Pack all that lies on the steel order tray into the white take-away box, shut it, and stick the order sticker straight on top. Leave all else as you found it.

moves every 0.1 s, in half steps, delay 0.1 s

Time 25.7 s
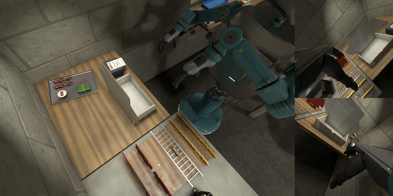C560 R547677445500600500411500455096t515488623i521606624m504606625e597663513 L551629347500600500589500545096t515512623i521394624m504394625e622602307

hold
R500496500 L500496500
R500484500e500482503 L502484501e496504505
R500470500e501464506 L502470501e496500509
R502458501e501452506 L502458501e498488513
R502450501e498448506 L502450501e499480514
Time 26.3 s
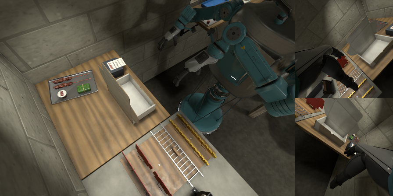C560 R547669445500600500411500455096t515488623i521606624m504606625e597656514 L552621348500600500589500545096t515512623i521394624m504394625e621601309

R500444500e494444505 L500444500e498474516
R500452500e496448505 L500452500e500472513
R500458500e502454504 L500460500e502472511
R500460500e503456502 L500460500499500502500e503472510
R500458500e500454503 L500458500e503470510
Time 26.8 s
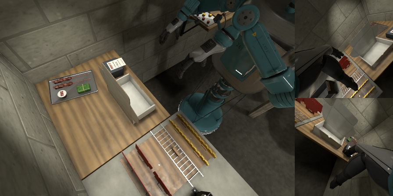C560 R547656445500600500411500455096t515488623i521606624m504606625e596643515 L552609348499600500589501545096t515512623i521394624m504394625e621593313

R500458500e500454503 L498458499e502470511
R498458499e500454503 L498460499e500472513
R498460499e503454502 L500460500e502472511
R500458500e502452504 L500460500e500472513
R500460500e502452504 L498460499e499476514
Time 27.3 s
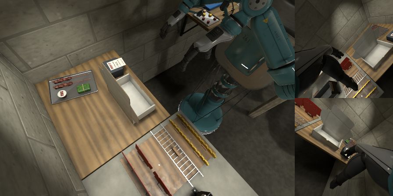C560 R547645445500600500411500455096t515488623i521606624m504606625e596630516 L552597347499600500589501545096t515512623i521394624m504394625e622585316

R500470500e506456505 L498472499e499482514
R498484499e506468505 L500486500501500498500e499496512
L500496500e494504511
R500500500
hold
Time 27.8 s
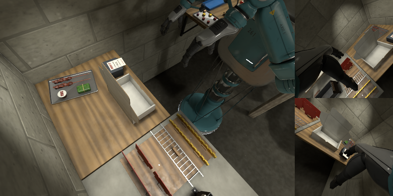C560 R546642445500600500411500455096t515488623i521606624m504606625e597623516 L551595347500600500589500545096t515512623i521394624m504394625e621584318

hold
hold
R500500500
R500508500500504500500
R501524498500508497500
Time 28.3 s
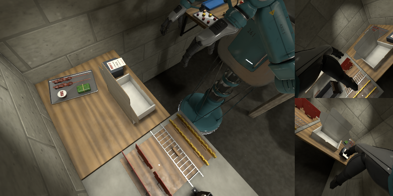C560 R546643445500600500410500456096t515488623i521606624m504606625e598624516 L551595347500600500589500545096t515512623i521394624m504394625e621584318

R504542498500514497500e519532484
R508558496500520497500e528548476
R515572494500526497500e538558469
R520582493500530497500e548560466
R532586491501534496500e558564459
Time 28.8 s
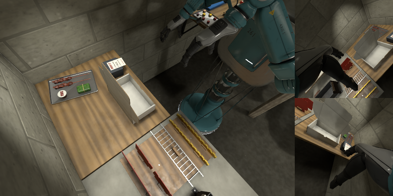C560 R549659444503600499403503475096t515488623i521606624m504606625e606636510 L551595347500600500589500545096t515512623i521394624m504394625e621584318

R542588487502536497500e568564453
R553584482503538500500e577560448
R562574481503538500500e582552447
R566560482502536501500e586544445
R566548482503534502500e584534445
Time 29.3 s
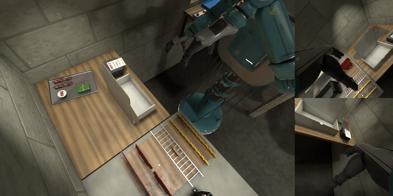C560 R564680439504600499401504509096t515488623i521606624m504606625e627651496 L551595347500600500589500545096t515512623i521394624m504394625e621584318

R563536480502532504500e578524446
R557524480502528504500e569516452
R549514484502524504500e560510457
R538508489502520504500e546504465
R526504492502514501500e532502477
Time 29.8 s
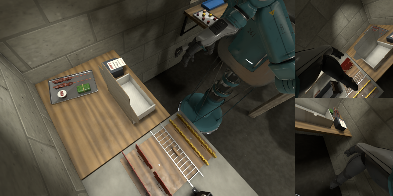C560 R578686435500600500406501534096t515488623i521606624m504606625e645655484 L551594347500600500589500545096t515512623i521394624m504394625e621584318

R514502495502506501500
R504500498
R501500498500500500500
hold
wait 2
B501497505
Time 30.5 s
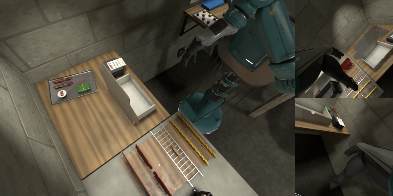C560 R580686434500600500407500537096t515488623i521606624m504606625e647655482 L551594347500600500589500545096t515512623i521394624m504394625e621584318

B503492513
B505486521
B506481529
R499500502 B508476537
B510472545
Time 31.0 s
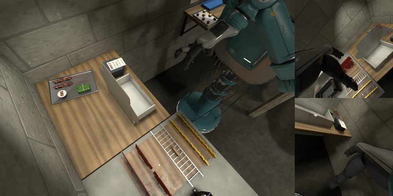C560 R574686432500600500404500529096t515488623i521606624m504606625e634655486 L551594344500600500586500552096t515512623i521394624m504394625e624584320

B512467551
B514463557
B515460563
B516458568
B517455572
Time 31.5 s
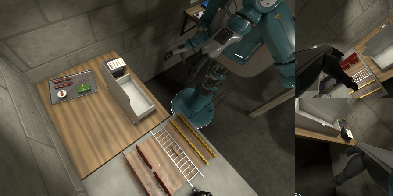C560 R553686424500600500400500505096t515488623i521606624m504606625e601655490 L553594333500600500570500571096t515512623i521394624m504394625e629584327

B519453575
B520452577
B520451579
B520450580
B519450579
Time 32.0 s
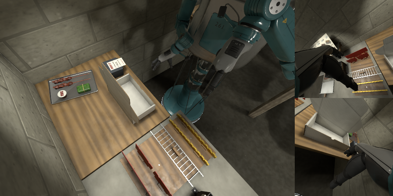C560 R534686408500600500403500478096t515488623i521606624m504606625e557655484 L559594321500600500548500587096t515512623i521394624m504394625e633584337

B519451578
B519452576
B518454573
B517456570
B516459566
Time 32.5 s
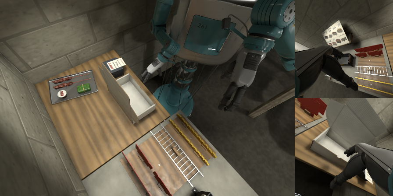C560 R518686387500600500413500450096t515488623i521606624m504606625e519655466 L568595310500600500521500598096t515512623i521394624m504394625e634584347

B514462560
B513466554
B511470548
B509474541
B507479533
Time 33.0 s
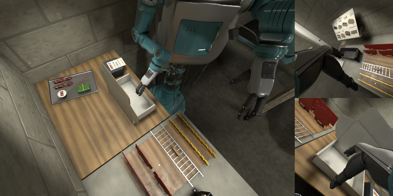C560 R511686367500600500427500432096t515488623i521606624m504606625e496655447 L577595304500600500498500600096t515512623i521394624m504394625e633584355

B506484525
B504489517
B502494509
hold
hold
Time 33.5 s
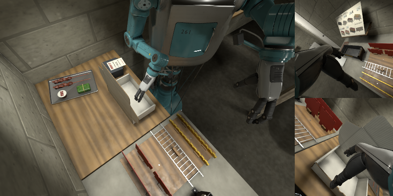C560 R510686362500600500431500427096t515488623i521606624m504606625e490655441 L579595302500600500492500600096t515512623i521394624m504394625e633584356

hold
hold
hold
hold
hold
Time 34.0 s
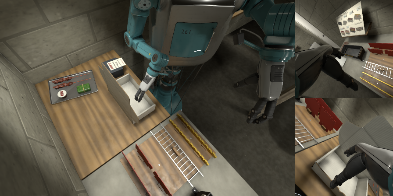C560 R510686362500600500431500427096t515488623i521606624m504606625e490655441 L579594303500600500492500600096t515512623i521394624m504394625e633584356

hold
R480508517502510501500t500505501i500495501m500494500
R455518536506520502500t500511501i500489501m500489500
R435524554508528503500t500511501i500488501m500488500
R425526564510534503500t500513500i500488500m500488500
R421526566510536503500t500512500i500489500m500488500
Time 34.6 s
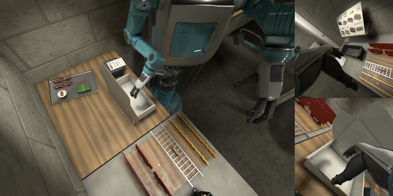C560 R499690371499600504420502440080t515499624i521593626m504595625e488651451 L579594303500600500492500600096t515512623i521394624m504394625e633584356

R422524564509538502500t500512500i500489500m500488500e487474548
R424520565507538500500t500512500i500489500m500488500e482472544
R425516564507538500500t500511500i500489500m500488500e478472539
R426514562504538501500t500510500i500489500m500489500e474470535
R429510562503538500500t500507500i500494500m500495500e481470536
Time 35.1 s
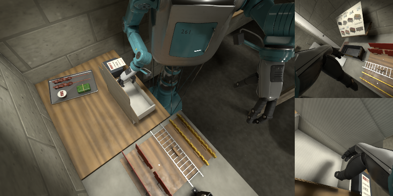C560 R479696389502599512404505471043t515517624i521576626m504575625e483644463 L579594303500600500492500600096t515512623i521394624m504394625e633584356

R433506562503540500500t500502500i500497500m500497500e495472536
R436502559501540498500t500499500i500498500e502474534
R440498557500538497500t500503499i500496499m500497499e487468530
R442494554498538499500t500502500i500499500m500499500e484468528
R443490552497538500500t500503500i500499500m500499500e500474527
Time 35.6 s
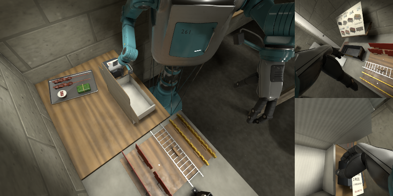C560 R462697405509599510401508507032t515522624i521569625m504570625e480635472 L579594303500600500492500600096t515512623i521394624m504394625e633584356

R448486553494538501500t500501500i500502500m500501500e498470529
R450484550494538501500e489468524
R446484545493538502500e496476519
R442488541495538504500t500499500
R437490538495536504500
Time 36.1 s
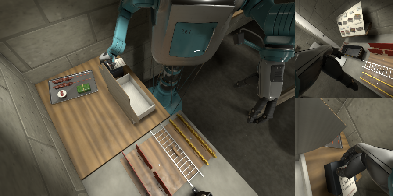C560 R447693418510599501409509542032t515524624i521570625m504571625e480629478 L579595303500600500492500600096t515512623i521394624m504394625e633584356

R432492531494536505500
R425496524492538507500e492510487
R415500514492538507500e476516475
R404502501493534510500
R400508487494532511500
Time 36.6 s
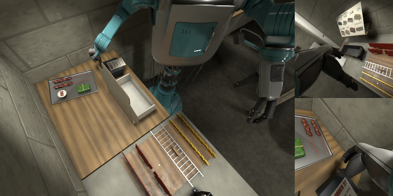C560 R423692424503599490431509572032t515523624i521570625m504571625e477632473 L579594303500600500492500600096t515512623i521394624m504394625e633584356

R398514476496528512500
R397518468496524512500e442522431
R398518463496522512500e440514427
R397518460498522513500e441510418
R398518459500522513500e443506410
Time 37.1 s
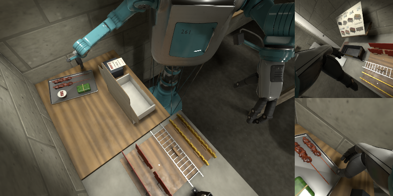C560 R398696417492599487447507585032t515523624i521570625m504571625e462638454 L579594303500600500492500600096t515512623i521394624m504394625e633584356

R400518457502522511500e441498398
R404518455503520512500e441488391
R424524465504516511500
R451530478505512506500
R476526489
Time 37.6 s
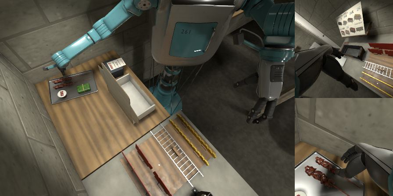C560 R374702407482598491464502593032t515523624i521570625m504571625e449636428 L579595302500600500492500600096t515512623i521394624m504394625e633584356

R491518496
R497512500500500503500
R498508499
hold
hold
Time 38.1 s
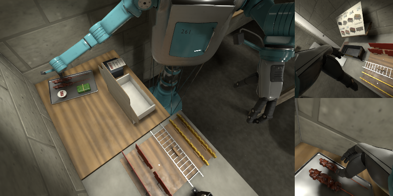C560 R372706407481598493466500594032t515523624i521570625m504571625e448635424 L579594303500600500492500600096t515512623i521394624m504394625e633584356

hold
hold
R500520497500496500500
R498540493
R498546493500496500500
R498542496
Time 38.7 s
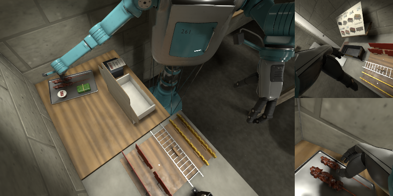C560 R371711406481598492464500593032t515523624i521570625m504571625e448635418 L579594303500600500492500600096t515512623i521394624m504394625e633584356

R500536500
R500524500
R500512500
hold
R502504501m500501501
